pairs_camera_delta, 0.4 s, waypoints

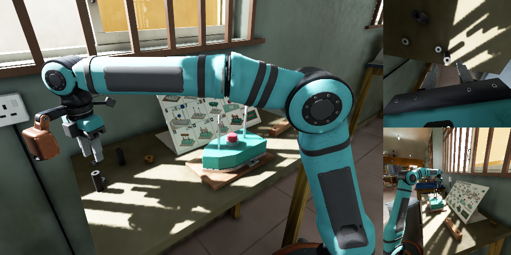R -280 76 601, 5 89 45, 85 20 -49, 44. Camera 448, -5 -89 -44

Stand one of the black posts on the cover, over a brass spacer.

position x=-7 y=+16 z=+1 rotation rx=-0.1 ry=-0.2 rz=-0.1
